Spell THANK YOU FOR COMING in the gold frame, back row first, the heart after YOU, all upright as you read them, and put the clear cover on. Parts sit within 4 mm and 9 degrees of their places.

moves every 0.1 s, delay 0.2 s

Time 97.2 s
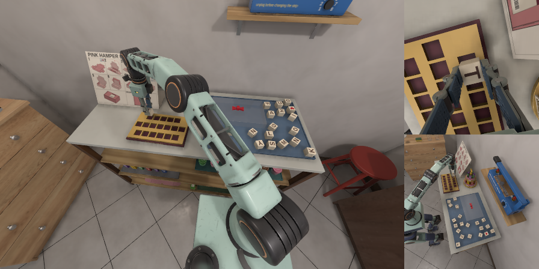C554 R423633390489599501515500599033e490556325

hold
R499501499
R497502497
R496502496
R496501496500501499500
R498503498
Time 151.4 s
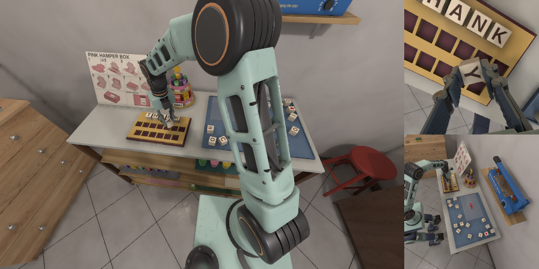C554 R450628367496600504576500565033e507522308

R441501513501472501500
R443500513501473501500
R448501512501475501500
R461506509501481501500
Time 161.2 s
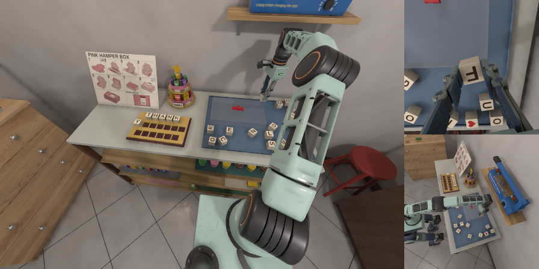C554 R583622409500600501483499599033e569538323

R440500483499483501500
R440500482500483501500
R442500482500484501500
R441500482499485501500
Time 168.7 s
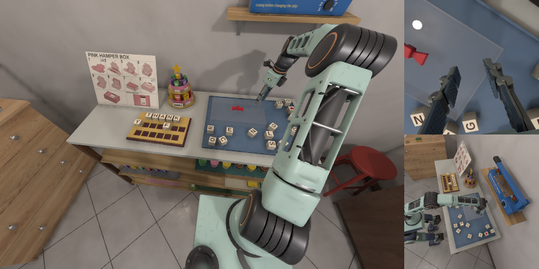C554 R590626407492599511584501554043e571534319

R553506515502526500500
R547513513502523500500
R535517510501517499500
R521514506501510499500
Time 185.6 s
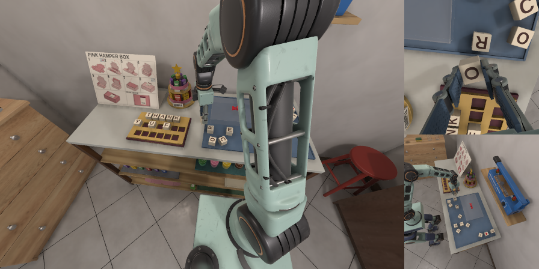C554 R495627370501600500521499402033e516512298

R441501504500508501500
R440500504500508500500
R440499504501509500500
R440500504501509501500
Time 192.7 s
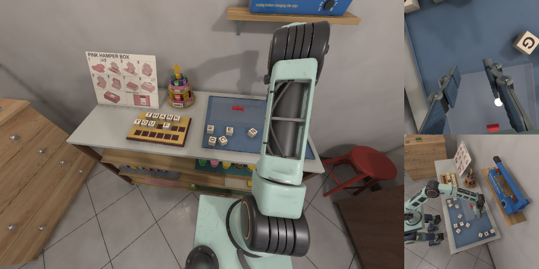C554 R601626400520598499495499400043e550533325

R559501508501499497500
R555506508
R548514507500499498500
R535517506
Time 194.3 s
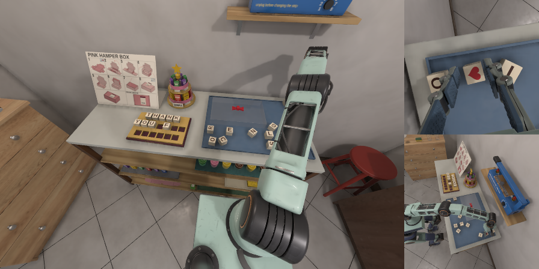C554 R638636405524597499497500400043e575560332

R500511500
R500508500
R500505500
R500503500500500499485
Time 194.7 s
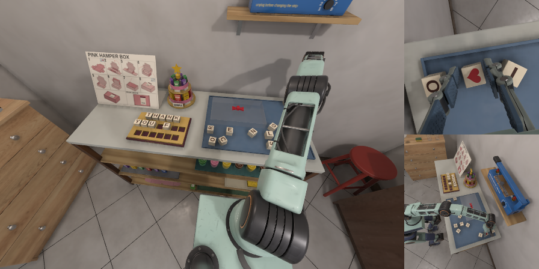C554 R638640405524597499497500400043e575561332

hold
hold
hold
R500499500
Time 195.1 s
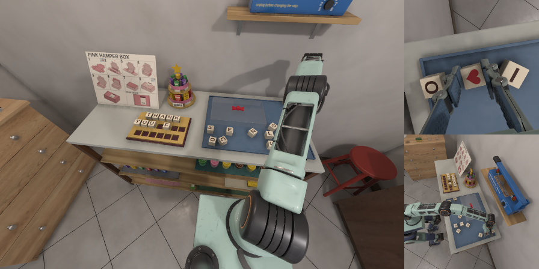C554 R638641405525597499497500400033e574561333

R500495500500500500494
R500488500
R499476499500499501500
R495465499500498501500
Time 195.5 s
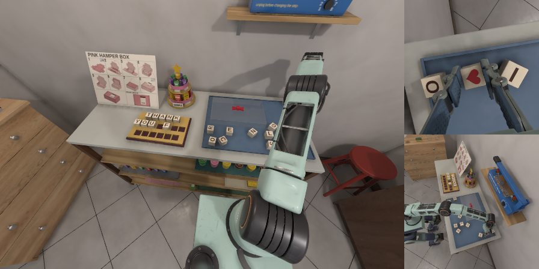C554 R638639405525597499497500400033e574560332

R484462498500493500500
R472468496500488500500
R458480493500482500500
R447491491499477500500
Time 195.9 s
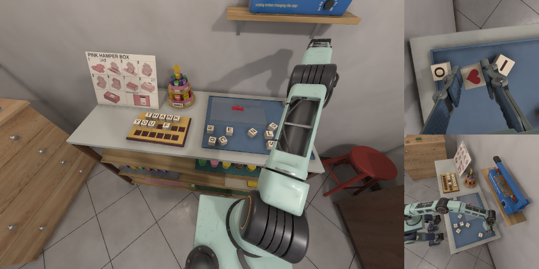C554 R632624404524597502508500400033e569547329

R441498490499475500500
R440500489499475500500
R441501489499475501500
R441500490499475501500
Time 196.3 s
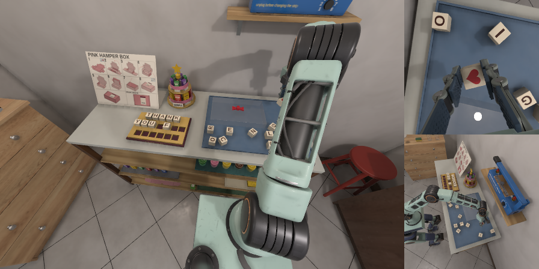C554 R608622400523597511543500410033e554526318

R440500490499474501500
R441500489499474501500
R440501489500474501500
R441500490500475501500
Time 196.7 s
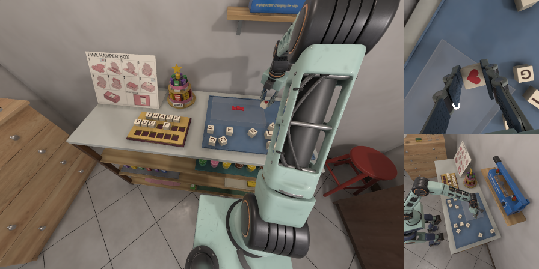C554 R582622395517597518574500433033e546515307

R441500491499475500500
R441500491499475500500
R441500490499474501500
R441500489500474501500
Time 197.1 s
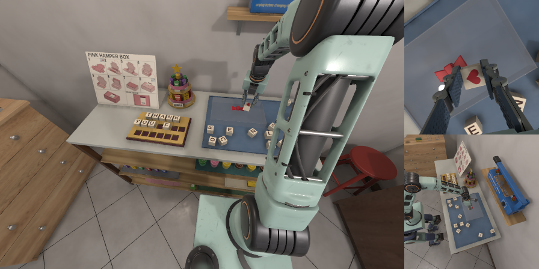C554 R556622391509597523594499466033e541510300

R440500489500474501500
R440500490500475500500
R441500491499475500500
R441500490499474501500
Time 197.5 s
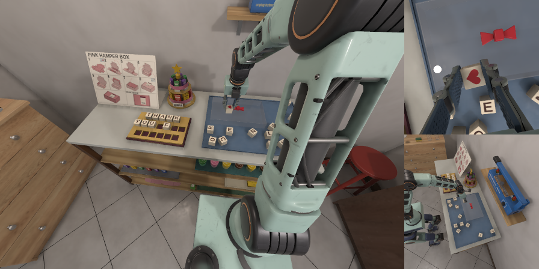C554 R530622386500597525600499504033e538507295

R441500490500474501500
R440500490500474501500
R441500490500475501500
R441500490500475501500
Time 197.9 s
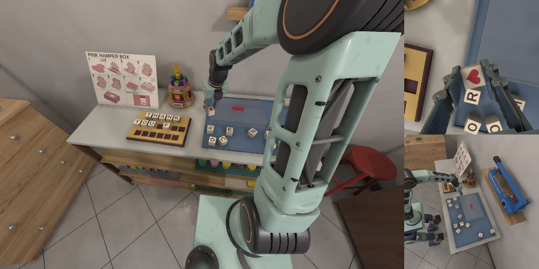C554 R504622382490597522591499542033e534507296

R441500489500474500500e494507513
R441500490500474500500
R441500490500475501500
R440500489500474501500
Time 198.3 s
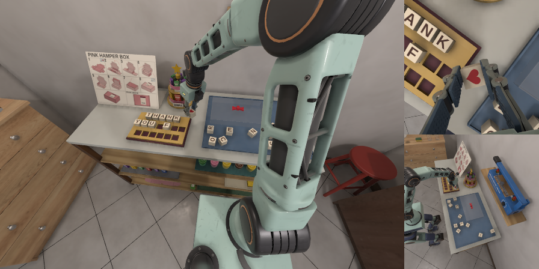C554 R478622377483597517568499573033e531511301

R440502490500474500500
R443506490500475500500
R448515491500478501500
R458521493500482501500
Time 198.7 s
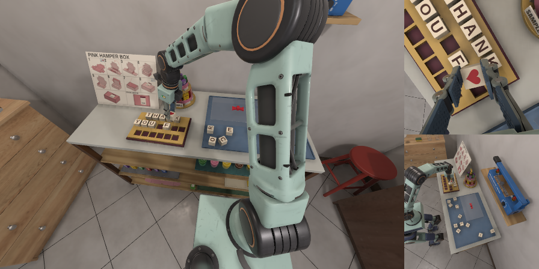C554 R452623372478597508535500594033e523518309

R473519495500488501500
R486512497500494501500
R495505499
R499501500
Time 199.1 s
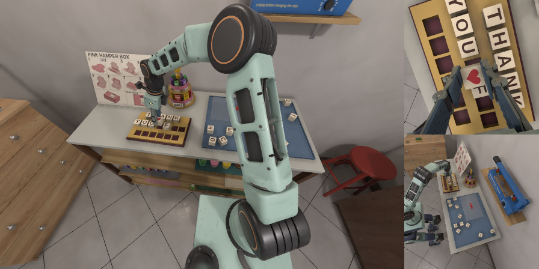C554 R439631370476597504516500599033e517525316

hold
hold
hold
R500500501
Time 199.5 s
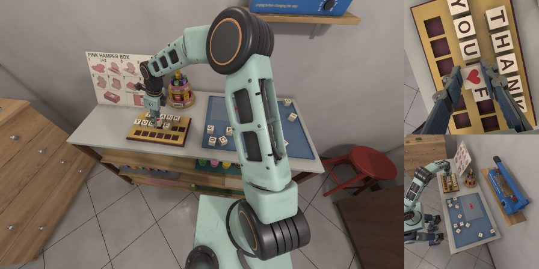C554 R439631370476597504516500599033e517525316

R500501502
R500502504
R500504503
R500505501
R500505500
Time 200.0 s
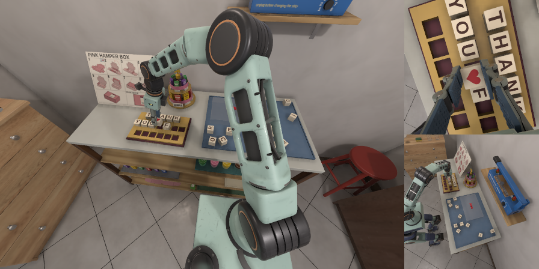C554 R439632371476597504516500599033e517526317

R500505500
R500505500
R500505500
R500504500
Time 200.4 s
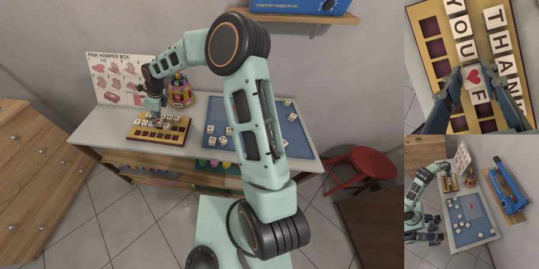C554 R439634371476597504516500599033e516527318

R500505500
R500505500
R500505500
R500505499
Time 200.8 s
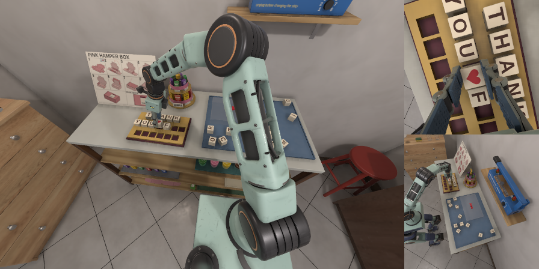C554 R439637371476597504516500599033e516528318

R500505499
R500505500
R500505500
R500505500
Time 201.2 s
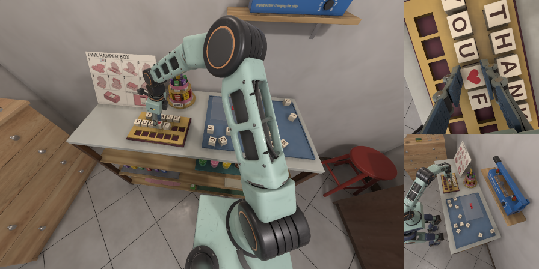C554 R439639371476597504516500599033e515529319

R500504500
hold
hold
R501500500
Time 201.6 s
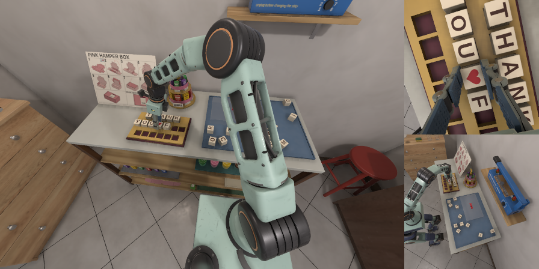C554 R439640371476597504516500599033e515529320

hold
hold
R500500500
R500500500500500500510
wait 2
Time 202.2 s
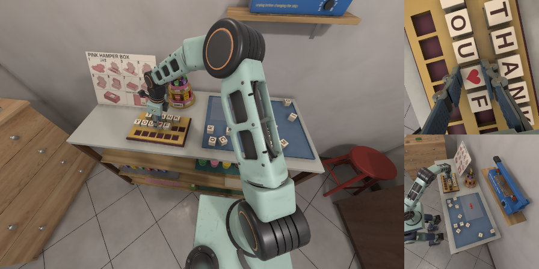C554 R439640371476597504516500599033e515529320

hold
R500497500
R500491500
R503483499500503500500
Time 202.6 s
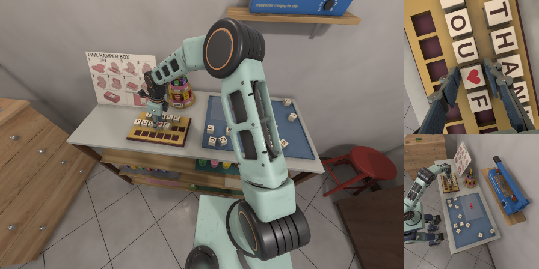C554 R439640371476597504516500599043e515529319

R509477497500506499500
R521480493500513498500
R535490488499523496500
R546498483498531496504
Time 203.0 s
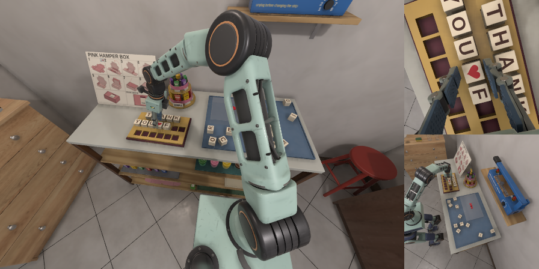C554 R442633370477597506523500597043e518522314

R552499481497535496500
R556499481496536496500
R556500480495537495500
R556501479495537496493
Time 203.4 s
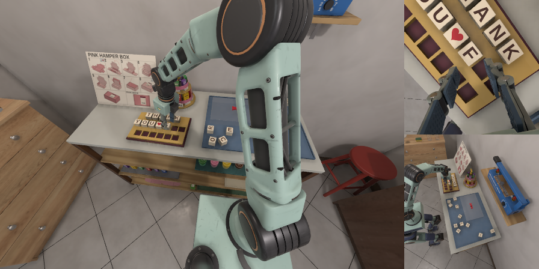C554 R462631363486598511565500576047e521511300

R556501479495537497500
R557500480494537497500
R557500480493537498500
R552500481494534499500
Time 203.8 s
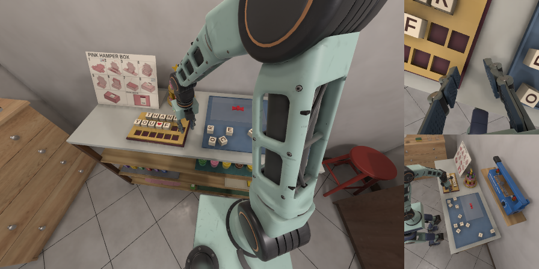C554 R487631354496600509595501530040e526505289

R546501483495530499500
R534503487496523499500
R520507493497514500500
R509507497498506500500
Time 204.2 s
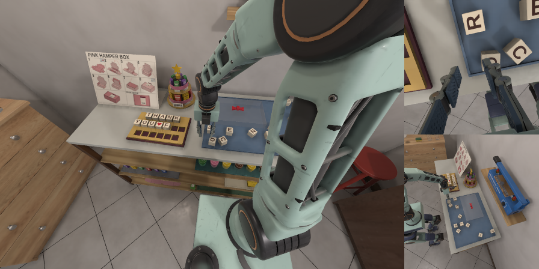C554 R508631346500600502598501482040e530503283

R503504499499502499500
hold
hold
hold
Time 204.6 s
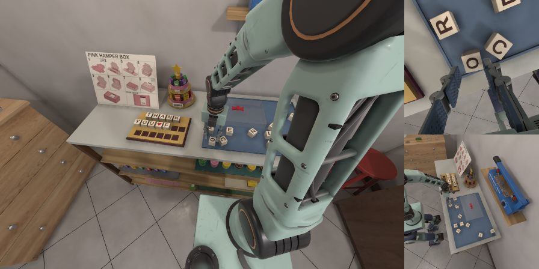C554 R512634345500600500596500472040e531503284

R500504499
R500509498500501500500
R500513498
R500514499
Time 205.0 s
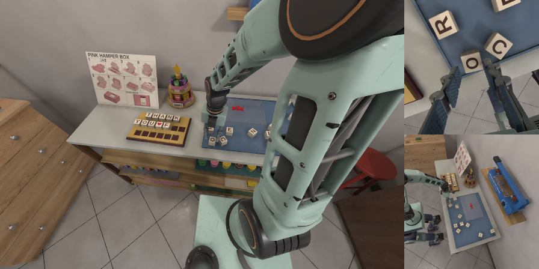C554 R512635345500600500596500472040e530503285

R500512500
R500509500
R500506500
R500503500501500500488
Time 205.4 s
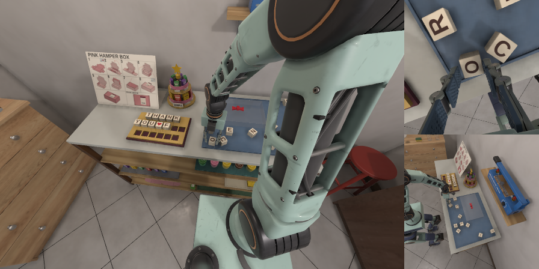C554 R512641344500600500596500472040e529505289

hold
R500500500
hold
R500499500
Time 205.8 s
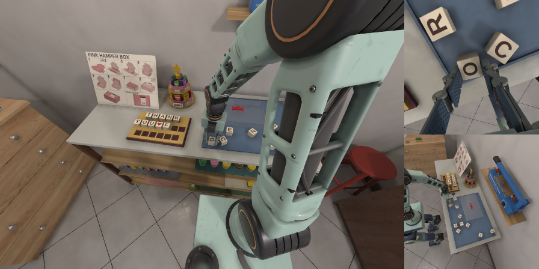C554 R512641344500600500596500472033e529505289

R500495500500500500494
R500489500
R500478501500499500500
R498471501499498500500
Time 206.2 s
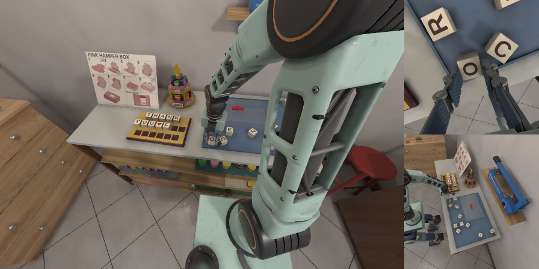C554 R512639344500600501596500472033e530504287

R492475503499492500500
R485484507500485500500
R476493511500477500500
R470498515500470500500
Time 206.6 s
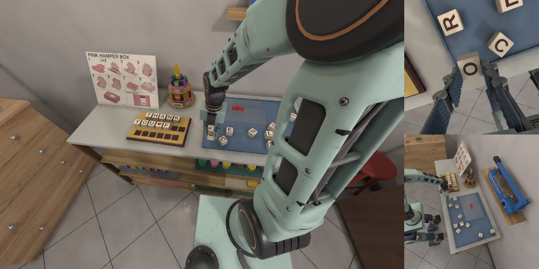C554 R509629346500600500599500484033e531502282

R466500516500467500500
R464500516500466501500
R465500516500465500500
R466501517500466500500
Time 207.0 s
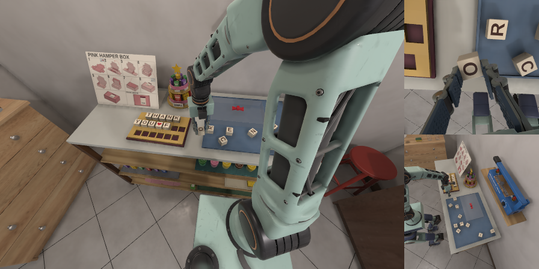C554 R496628352500600500597500525033e528504288

R465500516500466501500
R465500516501465501500
R465500516501465501500
R465500516500466500500
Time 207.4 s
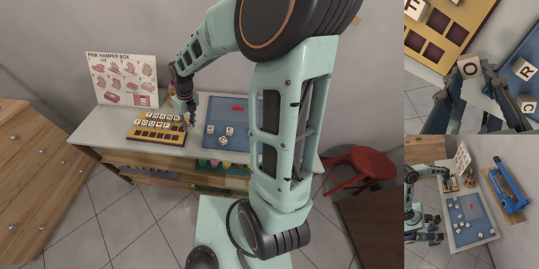C554 R479628359500600500567500575033e523511300

R468501515500469500500
R473503513501473501500
R481509509501481501500
R490515505500490501500
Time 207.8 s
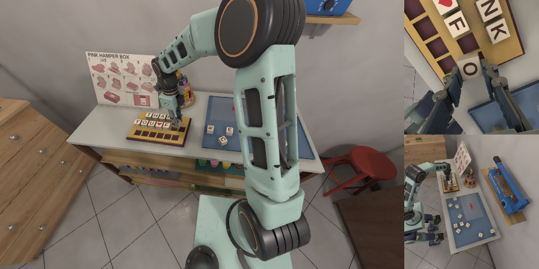C554 R466629366500600500526500597033e519518309

R495515502500496500500
R499511500
hold
hold
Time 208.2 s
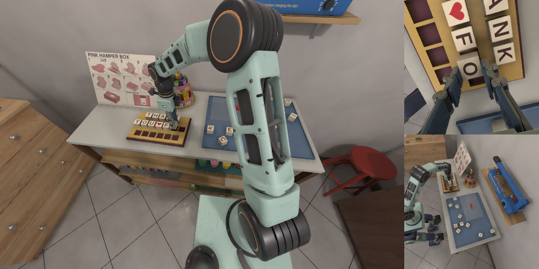C554 R463635367500600500516500599033e517522312

hold
hold
R500501501
R500502501
R500504501
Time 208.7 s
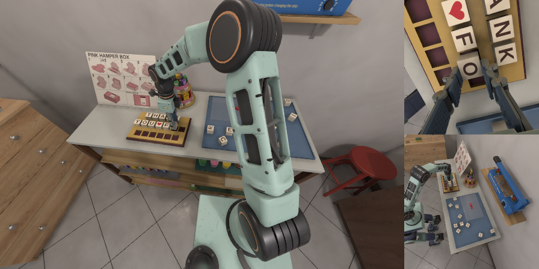C554 R463635367500600500516500599033e517522312

R501505501
R500506500
R500506500
R500505500
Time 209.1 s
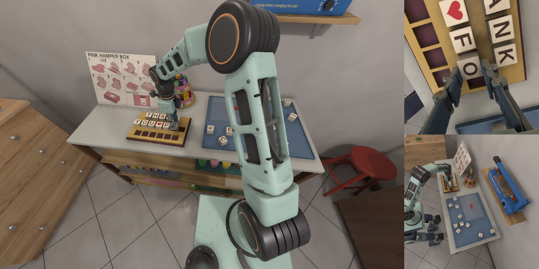C554 R463637367500600500516500599033e516523313

R500504500
R500505500
R500505500
R501504500
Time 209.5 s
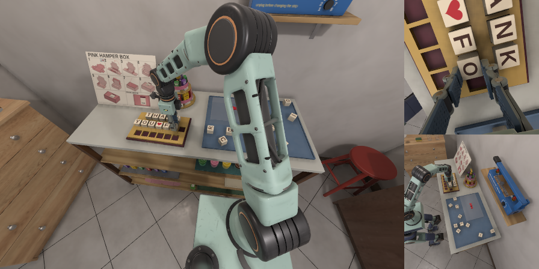C554 R463639367500600500516500599033e516524314

R501502500
R500501500
hold
hold
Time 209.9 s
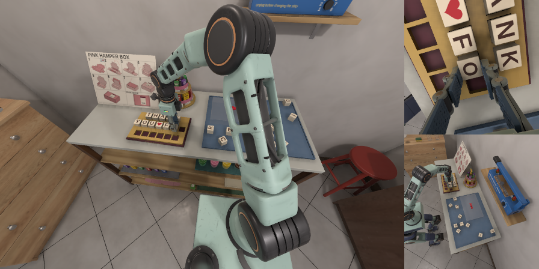C554 R463640367500600500516500599033e516524314

R500501501500500500510
hold
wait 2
R500497499
R500492499
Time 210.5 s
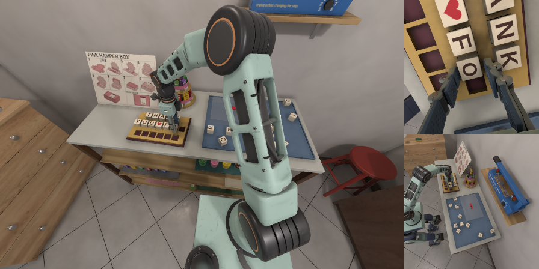C554 R463641367500600500516500599043e516524315

R502484500500501500500
R505477500500504500500
R512479499500511500500
R521488499500520500500
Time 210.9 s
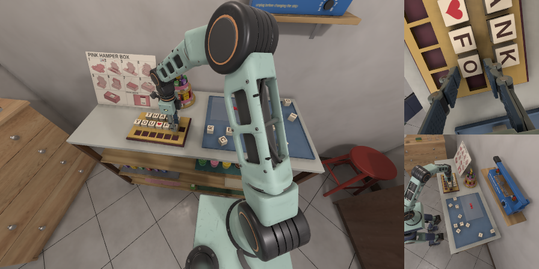C554 R464636367500600500518500598043e517521312

R531496499500528500500
R537499499500533500500
R539500499500535500500
R539500499500535500500
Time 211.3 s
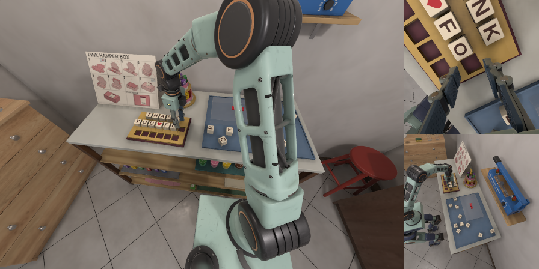C554 R474631367500600501549499587043e521516306

R539500499499535500500
R539500499499535500500
R539500499500535500500
R539500498500535500500
